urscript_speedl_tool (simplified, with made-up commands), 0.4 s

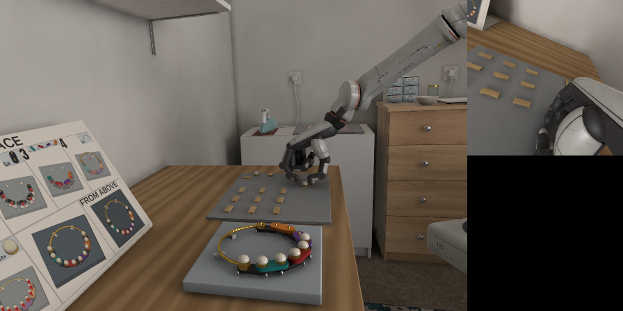R 192 314 986, -9 98 -19, -90 0 44, 9, tips 24 45 154, 25 88 156, 9 62 105, -14 57 94, -31 56 84. Base. Camera 334, -1 22 98, 100 6 0

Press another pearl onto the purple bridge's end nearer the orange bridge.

speedl(in_tool([-0.003, -0.001, 0.016, 0.00, 0.00, 0.00]), a=5)
rq_move(238)
set_thumb([0.000, 0.000, 0.000])
set_index([0.000, 0.000, 0.000])
set_middle([0.000, 0.000, 0.000])
set_ring([0.000, 0.000, 0.000])
set_little([0.000, 0.000, 0.000])
set_base([0.000, 0.000, 0.000])
